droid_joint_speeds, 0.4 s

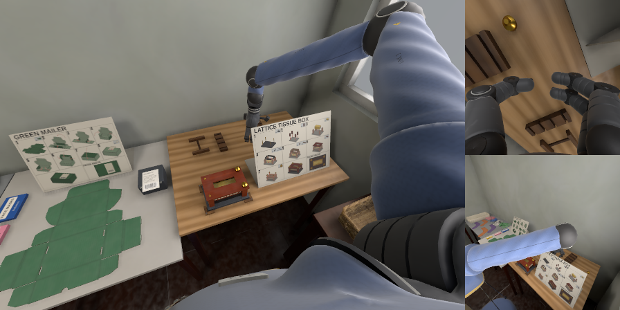R joints 105 42 -131 92 -59 10 -8, 810 -384 892, -1 1 -100, -83 56 1, 28, tips 0 -26 158, 15 24 160, -15 25 160. Torso joints 769. Base. Head -19 48. Camera 132 -34 1583, 63 -22 -75, -33 -94 0

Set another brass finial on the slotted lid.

[-0.13, 0.19, 0.09, -0.23, -0.06, 0.00, -1.67, 0.82, 0.000, 0.000, 0.000, 0.000, 0.000, 0.000, 0.000, 0.000, 0.000, 0.001, 0.000, 0.000, 0.000, 0.00, 0.00]
